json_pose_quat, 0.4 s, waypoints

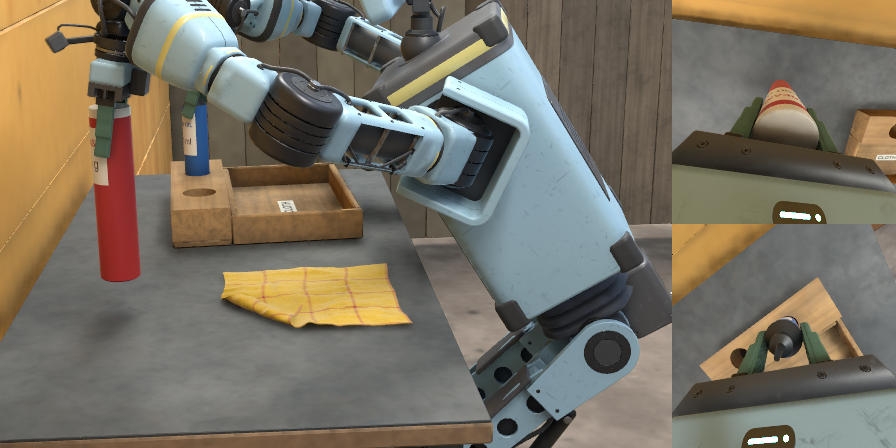R 576 -144 194, 34 -3 -94, -13 -99 -1, 45. L 552 409 246, 17 1 -98, 8 -100 0, 58. Base. Camera 26 1894 572, 13 -95 -28, -99 -13 -1
{"right": {"position": [0.576, -0.144, 0.194], "rotation": [0.007, 0.983, -0.062, 0.171], "gripper": 0.045}, "left": {"position": [0.552, 0.409, 0.246], "rotation": [0.004, -0.995, -0.037, -0.087], "gripper": 0.058}, "base": [0.000, 0.000, 0.000]}

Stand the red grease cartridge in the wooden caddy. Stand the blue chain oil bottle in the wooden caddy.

{"right": {"position": [0.576, -0.144, 0.179], "rotation": [0.006, 0.983, -0.063, 0.175], "gripper": 0.035}, "left": {"position": [0.552, 0.409, 0.248], "rotation": [0.004, -0.996, -0.033, -0.083], "gripper": 0.048}}
